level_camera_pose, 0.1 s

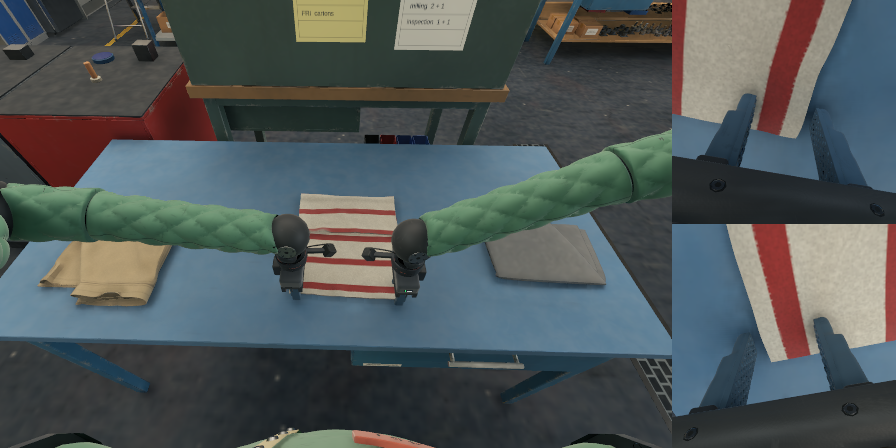R 154 706 368, 0 100 0, 2 0 100, 48. L -97 706 382, 0 100 0, -1 0 -100, 45. Base. Head 0 50. Camera 1521, 0 77 64, 100 0 0
R539677342500600500502500600048 L476677345500600500499500400045 B500500500 E500500

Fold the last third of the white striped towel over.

R539677342500600500501500600039 L476677345500600500499500400039
